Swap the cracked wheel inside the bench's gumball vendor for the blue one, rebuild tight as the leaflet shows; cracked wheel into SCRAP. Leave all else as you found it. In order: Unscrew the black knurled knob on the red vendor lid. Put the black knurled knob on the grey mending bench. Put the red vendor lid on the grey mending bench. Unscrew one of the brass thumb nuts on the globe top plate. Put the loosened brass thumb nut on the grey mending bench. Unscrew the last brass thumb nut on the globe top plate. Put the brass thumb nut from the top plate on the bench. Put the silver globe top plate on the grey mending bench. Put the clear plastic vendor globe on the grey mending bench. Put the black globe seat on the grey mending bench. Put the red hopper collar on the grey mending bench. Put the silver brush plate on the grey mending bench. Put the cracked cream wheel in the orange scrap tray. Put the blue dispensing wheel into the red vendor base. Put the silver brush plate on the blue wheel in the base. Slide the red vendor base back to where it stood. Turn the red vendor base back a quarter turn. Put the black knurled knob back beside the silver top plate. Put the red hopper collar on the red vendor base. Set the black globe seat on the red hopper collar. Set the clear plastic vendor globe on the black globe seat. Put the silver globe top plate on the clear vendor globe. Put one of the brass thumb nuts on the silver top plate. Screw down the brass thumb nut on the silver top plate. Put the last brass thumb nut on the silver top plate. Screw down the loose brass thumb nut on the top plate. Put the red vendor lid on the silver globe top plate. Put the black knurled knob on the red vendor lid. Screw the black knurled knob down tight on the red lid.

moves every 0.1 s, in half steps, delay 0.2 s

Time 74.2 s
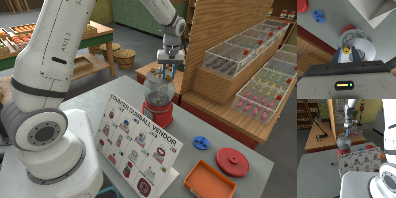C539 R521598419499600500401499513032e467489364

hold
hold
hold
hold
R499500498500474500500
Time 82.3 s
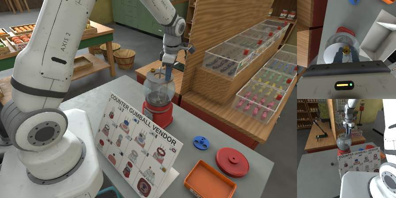C539 R522598419500600500480500402024e467489364

R500498500502380499500
R500498500500380500500
R500498500500380500500
R500498500502380499500
R500498500501380502500
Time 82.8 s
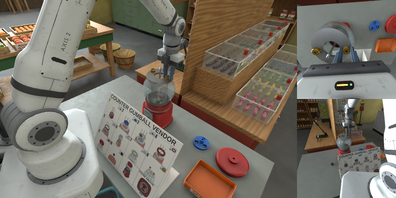C539 R522598419500600499580500439024e467489364

R500498500501380502500
R500498500502380499500
R500498500502380499500
R500498500500380500500
R500498500500380500500
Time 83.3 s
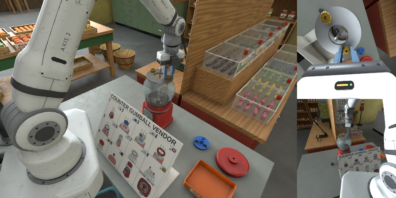C539 R522598419500600500589500545024e467489364

R500498500503380500500
R500498500501380502500
R500498500502380499500
R500498500502378499500
R500498500500406500500
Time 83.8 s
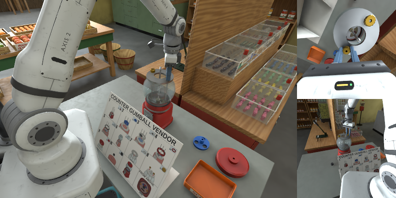C539 R521598419499600500498500600024e467489364

R500498500500454500500
hold
hold
R500498500500500500510
R500498500500500500508
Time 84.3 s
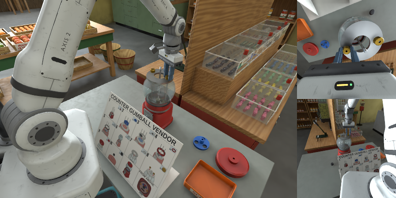C539 R522598419500600499447500585024e467489364

hold
hold
R500500500500508500500
R500500500500550500500
R500500500500596500500
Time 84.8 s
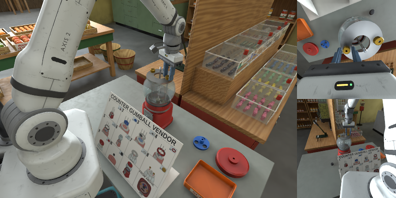C539 R522598419500600499447500585032e467489364

R499500498500616500500
R499500498500620500500
R500500500500620500500
R500500500500620500500
R500500500498620501500
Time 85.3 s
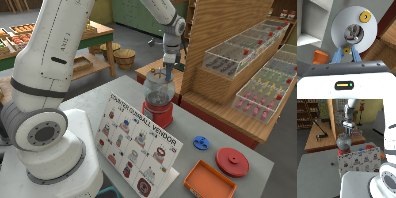C539 R522598419500600500535500594032e467489364

R500500500498620501500
R500500500500620500500
R500500500500620500500
R497498500498620501500
R499500498498620501500
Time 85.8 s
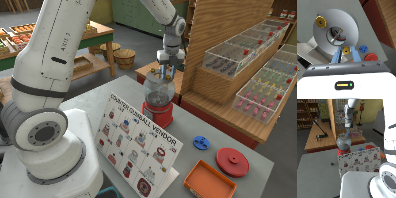C539 R522598419500600500600500509032e467489364

R500500500500620500500
R500500500500620500500
R500498500500620500500
R500500500498620501500
R500500500498620501500
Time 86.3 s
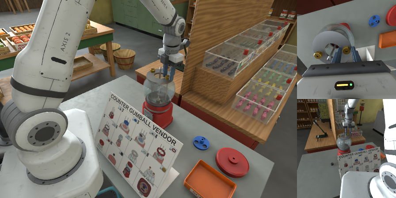C539 R521598419500600500551500414032e467489364

R500500500500620500500
R500498500500620500500
R500498500500620500500
R500500500500620500500
R500500500500618500500
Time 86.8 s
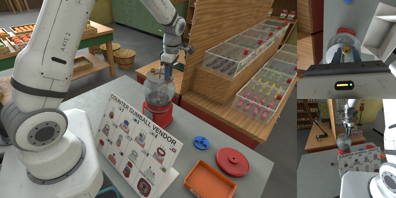C539 R522598419500600500445500416032e467489364

R500500500500618500500
R500500500500620500500
R499500498498620501500
R499498498498612501468
R500498500500570500500
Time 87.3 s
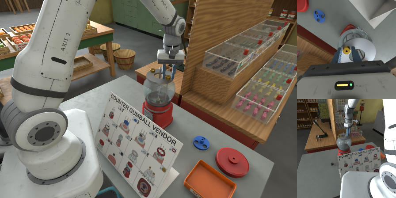C539 R522598419500600500401500513032e467489364

R500500500500526500500
R500500500
R500500500500492500500
R500500500502450499500
R500500500502404499500
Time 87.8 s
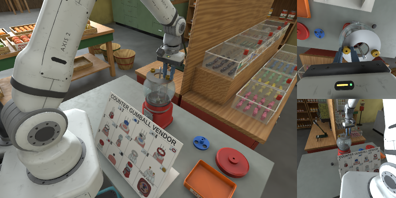C539 R521598419499600500415500552024e467489364

R500500500500384500500
R500500500500380500500
R500500500502380499500
R500500500502380499500
R500500500502380499500
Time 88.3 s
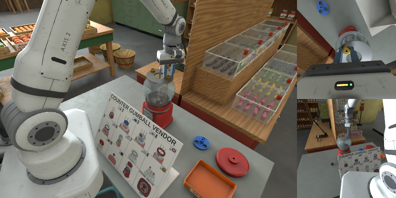C539 R521598419500600500407499464024e467489364

R500500500502380499500
R500500500502380499500
R500500500502380499500
R500500500500380500500
R500500500500380500500
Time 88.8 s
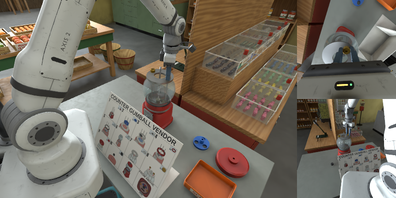C539 R521598419500600500491500400024e467489364

R500500500503380500500
R500500500501380502500
R500500500500380500500
R500500500502380499500
R500500500503380500500
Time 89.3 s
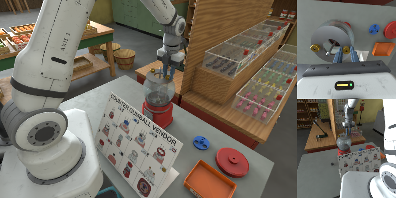C539 R522597419500600499586500449024e467489364

R500500500500380500500
R500498500500380500500
R500498500500380500500
R500498500502380499500
R500498500500380500500
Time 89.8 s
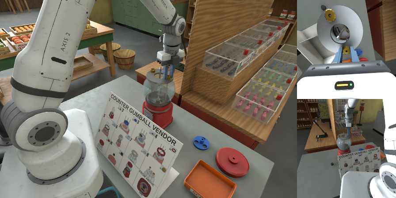C539 R522597419500600500583500555024e467489364

R500498500500380500500
R500498500503380500500
R500498500502380499500
R500498500502388499500
R498496501500430500500
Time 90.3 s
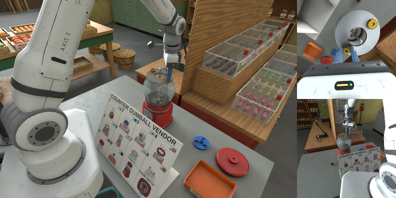C539 R522597419500600500487500599024e467489364

R500492500500474500500
hold
hold
hold
hold
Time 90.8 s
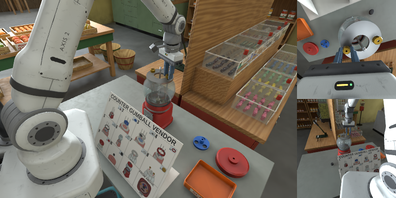C539 R522596419500600500447500584024e467488364

hold
R499488498
R496474498500502500500
R488464492500512500500
R476464484498524501500
R460472481498536501500
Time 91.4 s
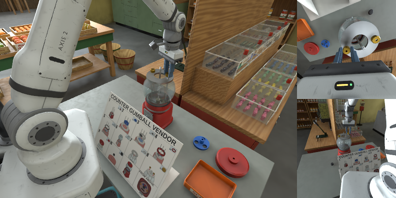C539 R521593419500600500448500585024e466487363

R446482486498546501500
R434498506500548500500
R425514529500546500500
R420522547500546500500
R415526554498548501500
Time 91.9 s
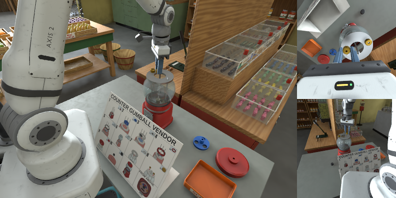C539 R508588417500600500483500599024e457482358

R413528553500550503500
R416532553501550502500
R422540553500554500500
R428552554500556500500
R440566553501558502500
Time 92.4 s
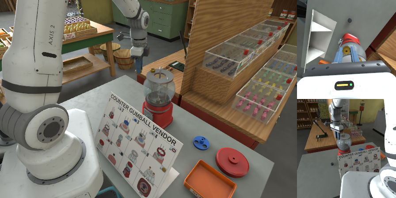C539 R485597432500600499529500596024e450483365

R452576549501560502500
R468586543500562500500
R478592539500560500500
R489596536500558500500
R494598534500556500500
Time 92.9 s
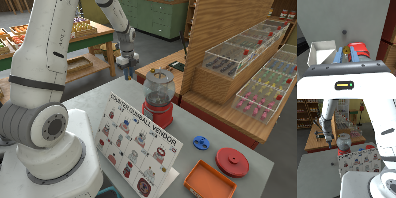C539 R472617445500600499575501566024e449492382

R499598533502556499500
R499598533502556499500
R498598531502556499500
R496598532501556502500
R496596532501554502500
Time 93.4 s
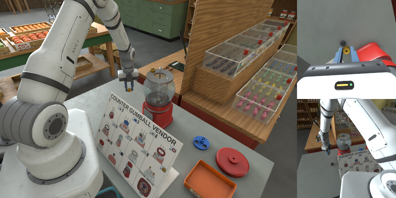C539 R471643455500600499598500519024e452510399

R498592531500552500500
R498582523502542499500
R499568517502528499500
R499552508500514500500
R500540503
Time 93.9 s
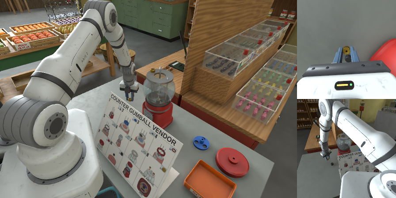C539 R470668462500600500597500474024e455531412

R500532497
R502522499502500499500
R500512500
hold
hold
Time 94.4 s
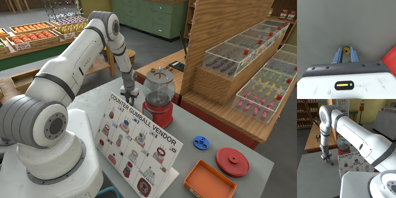C539 R470677463500600500596500470024e455541415

R500504500500500500512
hold
hold
R499500498
hold
hold
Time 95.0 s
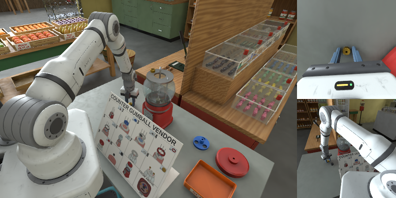C539 R470678463500600499596500470036e455541416

hold
R500486500
R500472500
R501448502
R500426500
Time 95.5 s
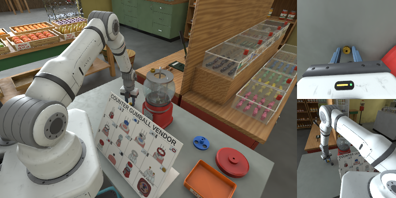C539 R470676463500600500596500471036e455540415

R500408500
R500400500500502500500
R501398502
R501398502498502501500
R502398499498502501500
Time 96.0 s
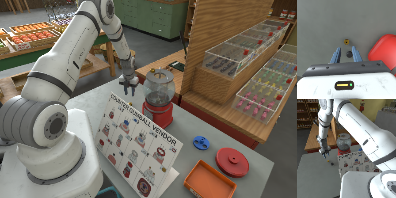C539 R470654463500600500595500470036e453525409

R507398496500502500500
R513398491500502500500
R521402485500502500500
R529406478500502500500
R538410473498502501500
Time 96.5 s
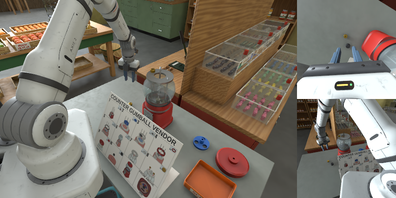C539 R472626462500600500595500468036e451507397

R545414467498502501500
R550420463500502500500
R556426458
R560432454499502498500
R565434453
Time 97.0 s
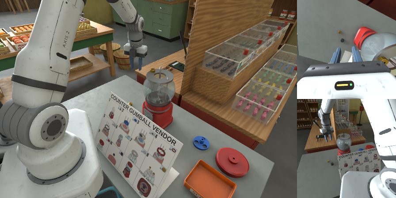C539 R484603453500600500594500466036e452494383

R563436454500502500500
R557440456500502500500
R550448460
R536462472497502500500
R523476483
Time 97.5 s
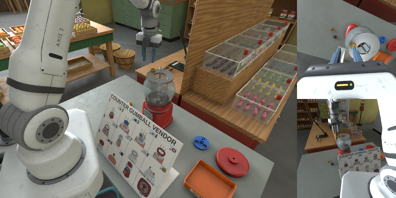C539 R500586440500600500594500465036e456487370

R510490494500500500500
hold
hold
hold
hold
hold
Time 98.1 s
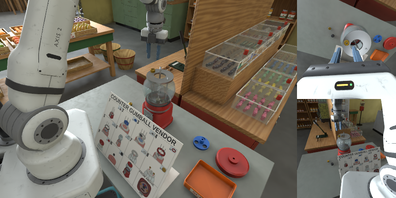C539 R504581437500600500593500464036e457486367

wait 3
R500500500
hold
hold
R500512500
R500526500
R500546500
R499558498
R499554498
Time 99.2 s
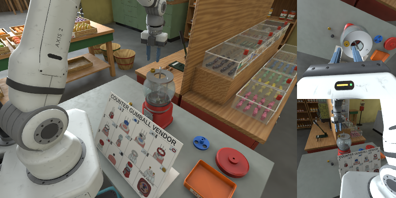C539 R504585437500600500593500464036e457486368

R499544498
R500534500
R500526500
R500514500
hold
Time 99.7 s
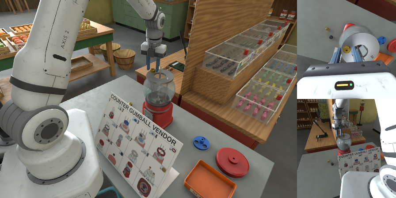C539 R504598437500600500593500464036e460490372

hold
R500498500500500500464
hold
hold
hold
hold
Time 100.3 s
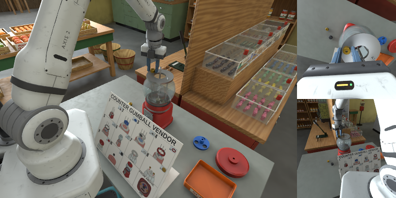C539 R504599437500600500593500464027e460490373

hold
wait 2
R499498498500452500500
R499498498500402500500
R499498498502380499500
R499498498502380499500
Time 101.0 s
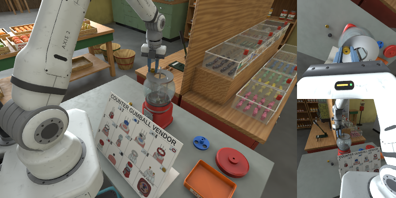C539 R504599437500600500599500487024e460490373

R499498498500380500500
R499498498500380500500
R499498498502380499500
R499498498502380499500
R499498498500380500500
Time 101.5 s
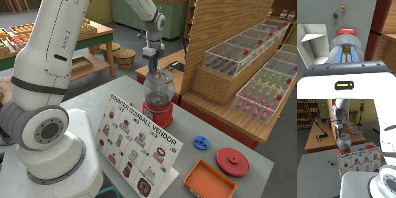C539 R504599437500600500555500584024e460490373

R499498498500380500500
R499498498501380502500
R499498498501388502500
R499498498501430502500
R499498498501474502500
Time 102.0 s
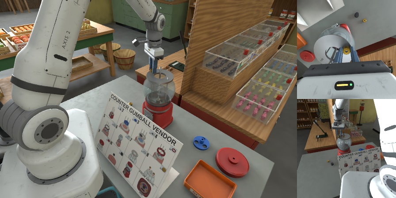C539 R504599437500600499449501586024e460490373

hold
hold
R499498498501502502510
R499498498501502502508
hold
hold
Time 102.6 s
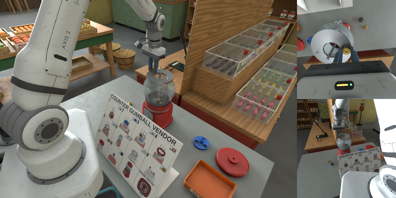C539 R504599437500600499432500573024e460490373

R500500500500508500500
R500500500500550500500
R500500500500594500500
R500500500500616500500
R500500500500620500500
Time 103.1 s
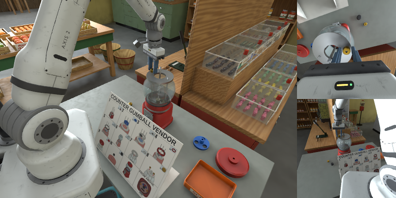C539 R504599437500600500453500588032e460490373

R500500500498620501500
R500498500498620501500
R500498500499620498500
R500500500499620498500
R498500501500620500500
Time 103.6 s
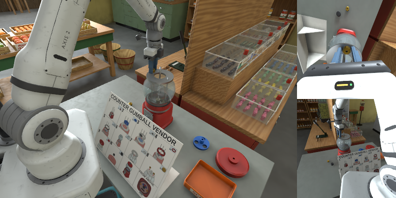C539 R504599437500600500558500581032e461490373

R500500500498620501500
R500498500498620501500
R500498500500620500500
R500500500500620500500
R500500500500620500500
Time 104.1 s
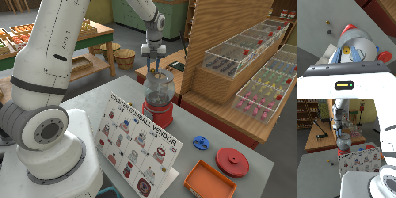C539 R504598437500600500598500483032e460490373

R500500500500620500500
R500498500500620500500
R500498500500620500500
R500500500500620500500
R500500500500620500500
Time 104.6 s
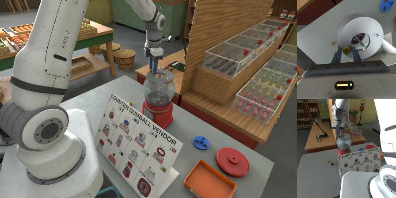C539 R504598437500600500527500404032e460490373

R500500500500620500500
R500500500500620500500
R500500500501620502500
R500498500501620502500
R500498500498620501500
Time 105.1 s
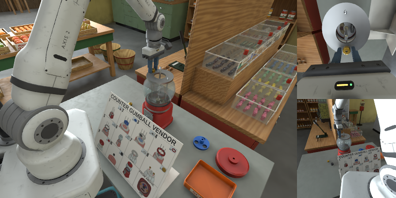C539 R504599437500600500425500434032e460490373

R500500500498620501500
R500500500500612500468
R500498500499570498500
R500498500
R500500500500504500500
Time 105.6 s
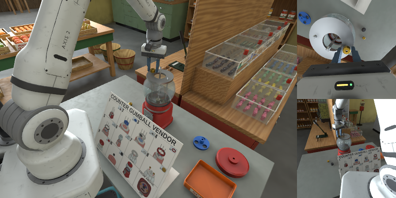C539 R504598437500600500405500532027e461490373

R500500500500492500500
R500500500500450500500
R500500500501404502500
R500500500501384502500
R500500500503380500500
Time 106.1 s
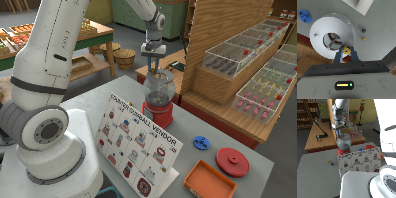C539 R504598437500600499401500512024e460490373

R500500500502380499500
R500500500500380500500
R500500500500380500500
R501500502500380500500
R501500502500380500500
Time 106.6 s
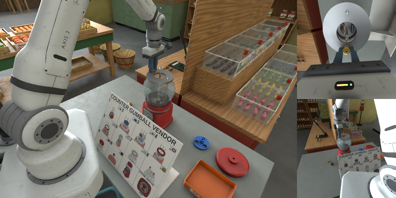C539 R504598437500600500446500416024e460490373

R501500502502380499500
R501500502503380500500
R501500502501380502500
R501500502500380500500
R501500502502380499500
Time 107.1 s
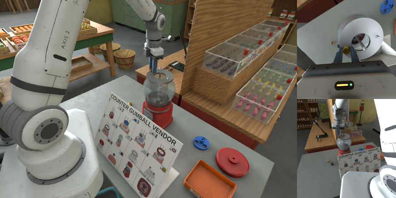C539 R504598437500600500552500414024e460490373

R501500502503380500500
R501498502503380500500
R501498502500380500500
R501498502500380500500
R501498502502380499500
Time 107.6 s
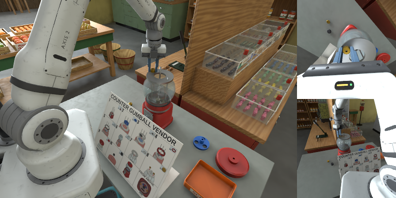C539 R504598437500600500600500509024e460490373

R501498502503380500500
R501498502501380502500
R501498502502380499500
R501498502502380499500
R500498500502380499500
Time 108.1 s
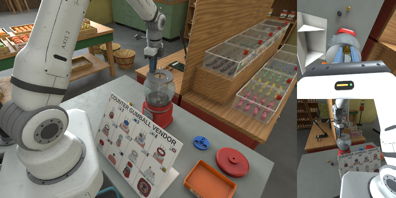C539 R504598437499600499535501594024e461490373

R500498500502380499500
R500498500503388500500
R500498500503428500500
hold
R500498500500496500500
